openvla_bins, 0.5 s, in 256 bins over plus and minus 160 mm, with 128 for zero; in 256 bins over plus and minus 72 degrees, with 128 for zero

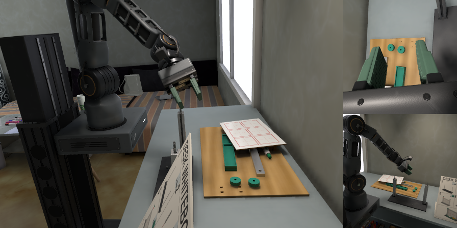R 47 -43 677, 36 81 -46, -91 42 3, 44. Base. Camera 446, -9 -94 -33

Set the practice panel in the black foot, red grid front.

157 110 192 149 111 105 118 128 128 128
